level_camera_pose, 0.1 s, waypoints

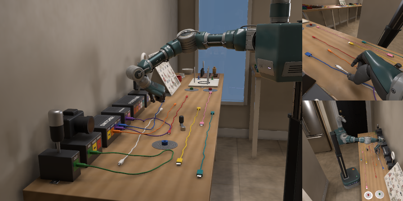R 26 382 1641, 1 86 51, 100 0 -3, 12, tips 15 28 124, 15 67 125, 6 43 73, -10 41 65, -22 39 59. Base. Camera 454, 0 23 97, 100 2 0
R507596660501586551600500497012t500500500i500500500m500500500r500500500l500500500 B500500500

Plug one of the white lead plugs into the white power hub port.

R509600667511586550597501477012l500500501 B500501500
